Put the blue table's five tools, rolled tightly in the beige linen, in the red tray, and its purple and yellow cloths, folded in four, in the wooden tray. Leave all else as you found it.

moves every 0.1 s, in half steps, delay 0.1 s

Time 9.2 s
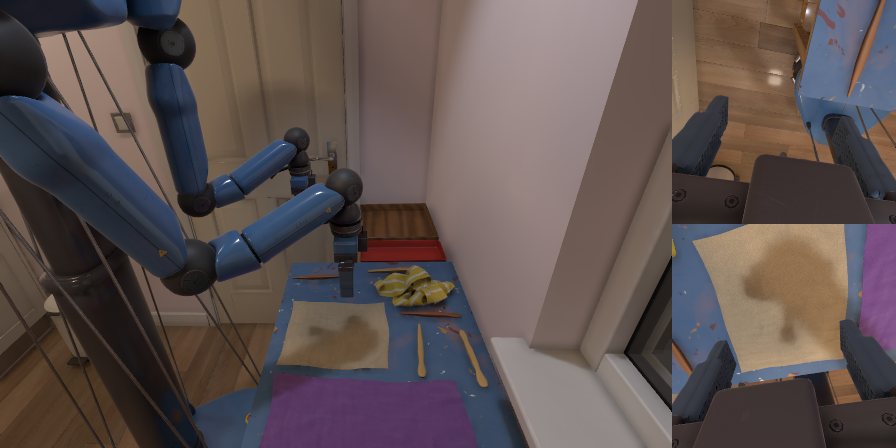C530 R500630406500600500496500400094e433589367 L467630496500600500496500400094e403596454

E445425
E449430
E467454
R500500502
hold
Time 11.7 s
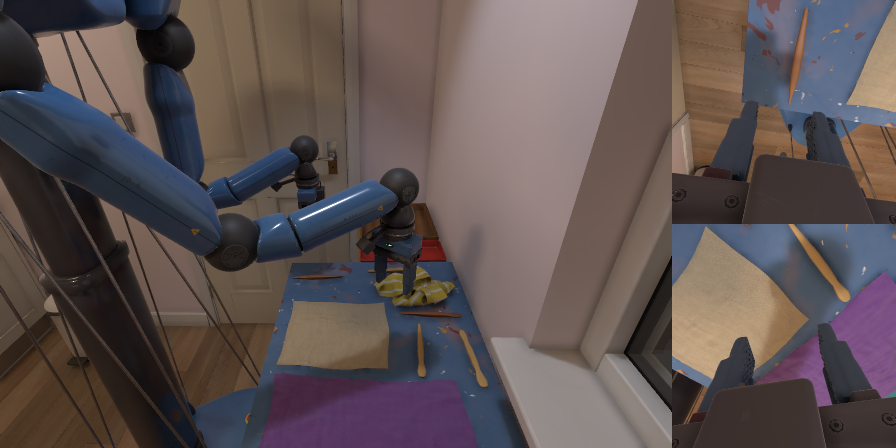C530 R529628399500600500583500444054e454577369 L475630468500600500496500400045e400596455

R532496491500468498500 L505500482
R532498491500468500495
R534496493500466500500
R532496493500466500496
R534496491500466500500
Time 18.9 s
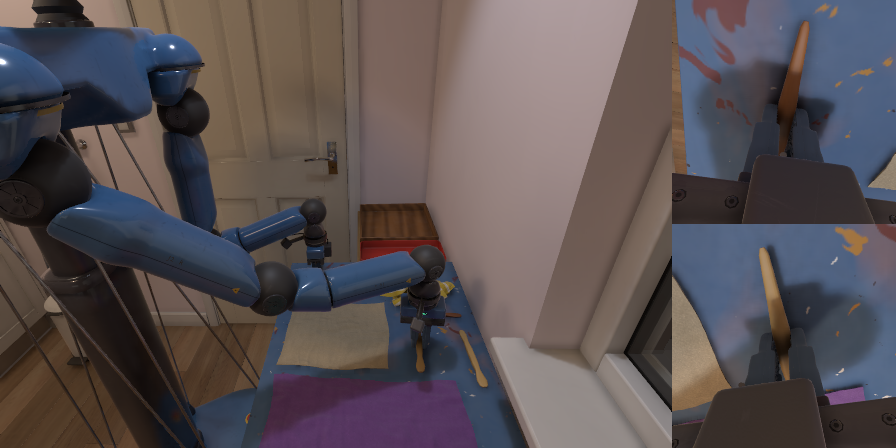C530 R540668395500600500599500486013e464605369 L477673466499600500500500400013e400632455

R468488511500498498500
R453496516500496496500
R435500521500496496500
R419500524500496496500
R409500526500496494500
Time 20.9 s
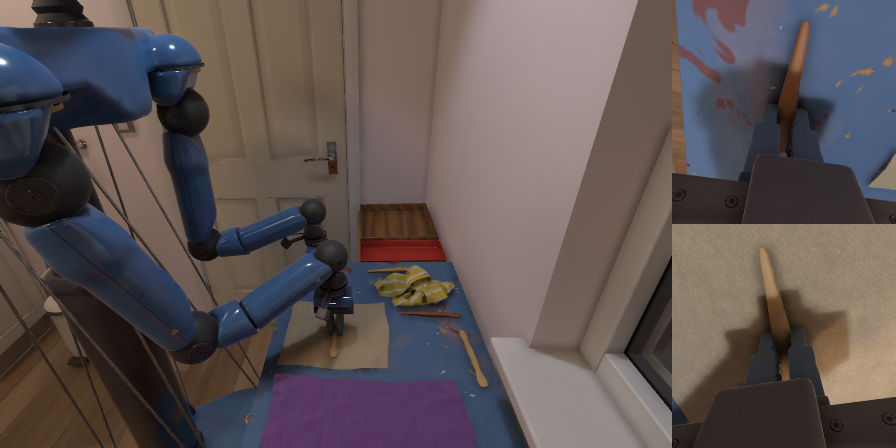C530 R491672408500600500600500494013e426628364 L477673466499600500500500400013e400632455

hold
hold
hold
hold
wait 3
R502486500500500498500 L500490500500500496500
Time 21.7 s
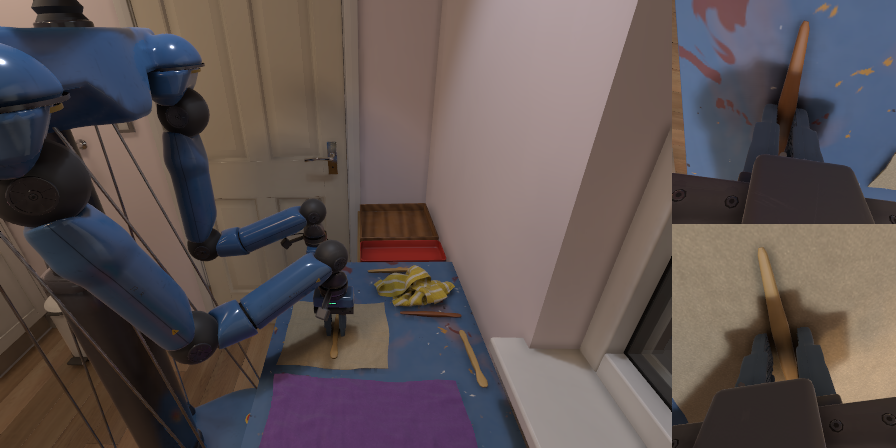C530 R491672408500600500600500494024e426628364 L477673466499600500500500400013e400632455

R504474500500500494500 L502482500500502492500
R504470500500500492500 L504480500500504490500
R504470500500500494500 L506478498500504490500
R508472500500500496500 L506476498500504492500
R512472497500500496500 L506478500500506492500
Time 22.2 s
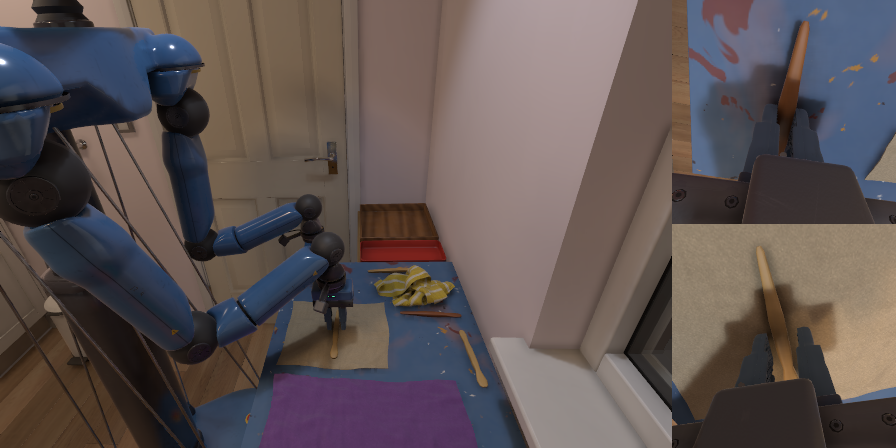C530 R493665408505600500600495494024e426628365 L478668465507600500497500400013e398632455

R518472495500502496500 L508478502504516492500
R522472495 L508476500508528494500
R526472495500502498500 L510476500508532494500
R530472493500500496503 L514476499508532494500
R536472490500500496500 L516474497510532496500
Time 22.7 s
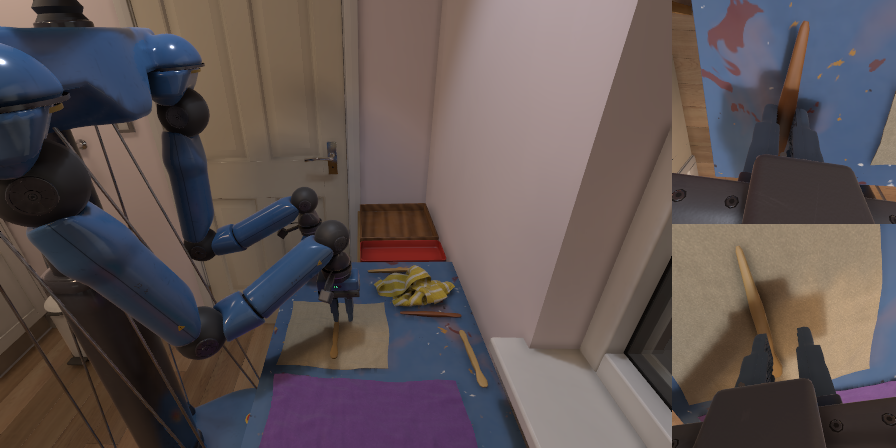C530 R498658407508600500599492493024e431626367 L480662465514599502476506403013e398632455

R542472490500502498500 L516474495510532496500
R548474490500502498500 L520474495508532494500
R552474488 L522474495508532494500
R555472486500500496500 L524472495508532494500
R559472485500502496500 L526472493508532494500
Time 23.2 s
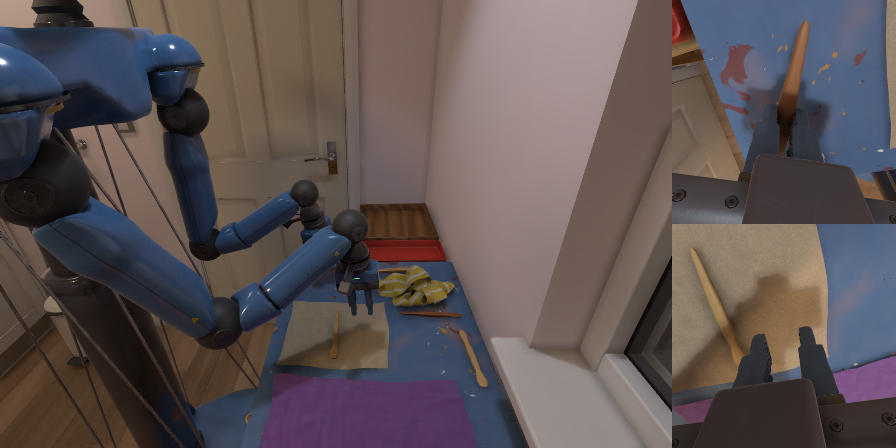C530 R511650404510599500599490492027e441621369 L486654464521598505448516416013e402632456

R563474483500502496500 L526472493510532494500
R569474481 L528472493510532494500
R573474481500500496500 L532472491508532494500
R577474481500502496500 L534470489508532496500
R581474478500502496500 L536470488508532496500
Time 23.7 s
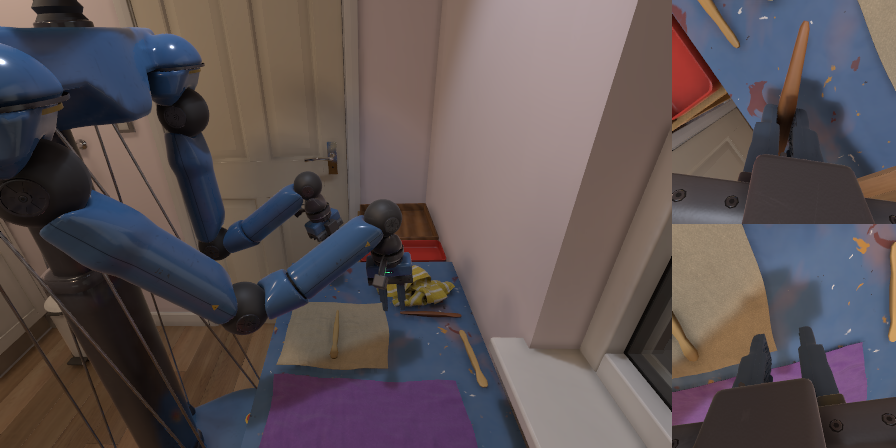C530 R533642398513599499599487490027e456612370 L495645462529596506424526441013e410632456

R585472478500502496503 L536470488508532494500
R591474476 L538468488508534494500
R593474476500500496500 L540468488510532494500
R597474476 L541468486510532494500
R595476476500502496500 L541466486508532494500
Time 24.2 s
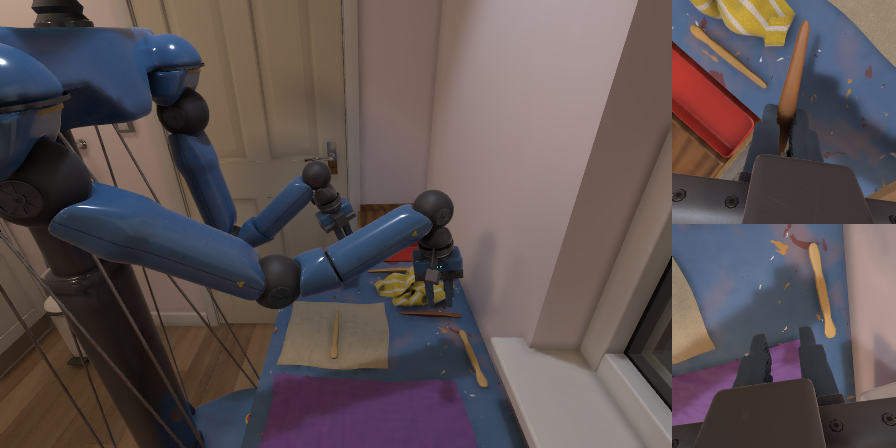C530 R556636392516599499598484490030e474593370 L505638459535594504412534467013e422631456

R557484485 L543466484508532494500
R518494495 L545466484508532494500
L545464484508532494500
L541466486508530494500
L526480491506518496500
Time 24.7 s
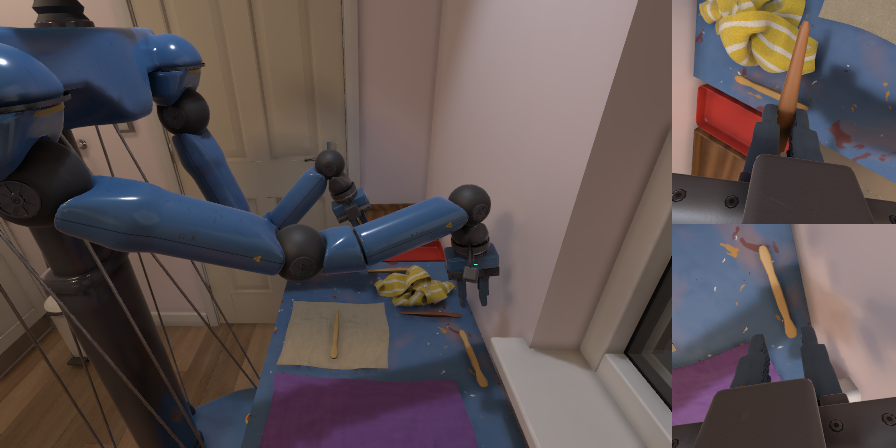C530 R566633389517599499598483489030e480585369 L517628454541591499409541498013e435628456

L510494496502506498500
hold
hold
hold
hold
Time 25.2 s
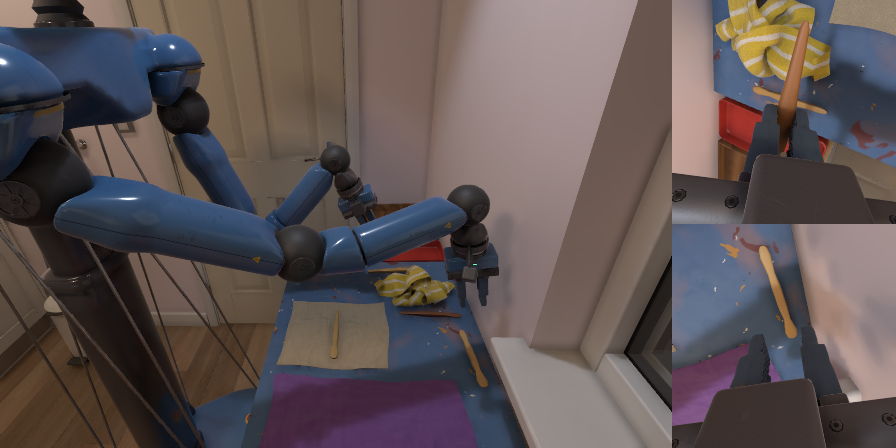C530 R566634389517599499598483489030e479585369 L520627453542591499409542504013e436627456

R500502500 L498504500
R500512500e500516500 L498514500e500514500
R500526500e500532500 L500526500e504528500
R500540500e500542500 L500536500e504538500
R500548500e498544500 L500548500e498542500
